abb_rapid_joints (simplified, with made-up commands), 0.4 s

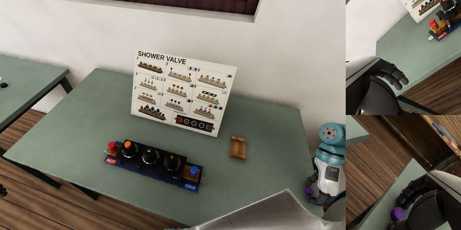R joints 55 90 -109 89 112 -66 -161, 115 -530 15, 0 -1 -100, -82 57 -1, 34, tips 16 22 125, 24 71 126, 7 72 126. L joints 54 99 -82 125 71 -25 7, 341 390 154, 0 0 -100, -90 44 0, 56, tips 15 -11 124, 24 -82 126, 6 -83 125. Torso joints 409. Base. Head -19 50. Camera 111 -24 621, 61 -20 -77, -32 -95 0
T_ROB_R: MoveAbsJ [54.8,89.7,-108.5,88.5,112.3,-66.5,-161.2], v10, fine, tool0;
T_ROB_R: g_MoveTo 34.4;
T_ROB_R: Set_thumb [15.5,21.9,125.0];
T_ROB_R: Set_index [24.0,70.9,125.6];
T_ROB_R: Set_middle [6.7,71.6,125.6];
T_ROB_L: MoveAbsJ [54.4,99.3,-81.5,124.9,71.5,-25.3,7.4], v10, fine, tool0;
T_ROB_L: g_MoveTo 56.0;
T_ROB_L: Set_thumb [15.1,-11.4,124.2];
T_ROB_L: Set_index [24.0,-82.2,125.6];
T_ROB_L: Set_middle [6.2,-82.6,125.0];
Set_torso [409.0];
Set_base [0.0,0.0,0.0];
Set_head [-18.6,50.0];

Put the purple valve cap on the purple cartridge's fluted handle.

T_ROB_R: g_MoveTo 14.4;
T_ROB_R: Set_thumb [15.3,33.2,125.1];
T_ROB_R: Set_index [24.1,60.8,125.6];
T_ROB_R: Set_middle [6.7,61.5,125.7];
T_ROB_L: g_MoveTo 55.7;
T_ROB_L: Set_thumb [15.7,-10.8,124.2];
T_ROB_L: Set_index [24.0,-82.0,125.6];
T_ROB_L: Set_middle [6.2,-82.9,125.5];
Set_base [0.0,0.1,0.0];
